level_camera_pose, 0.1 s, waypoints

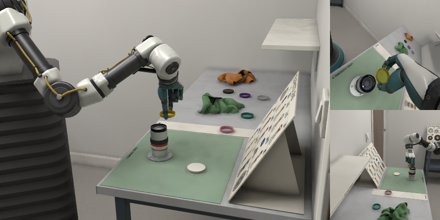R -9 455 1225, 0 100 0, 11 0 99, 47, tips 14 14 124, 24 75 126, 6 76 125, -10 42 57, -22 42 52. Base. Camera 604, -1 34 94, 100 3 0
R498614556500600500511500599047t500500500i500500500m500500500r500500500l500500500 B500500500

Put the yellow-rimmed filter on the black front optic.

R495613553500600500496500600032t501507499i500499500m500496499r501500500l501499501 B500501500
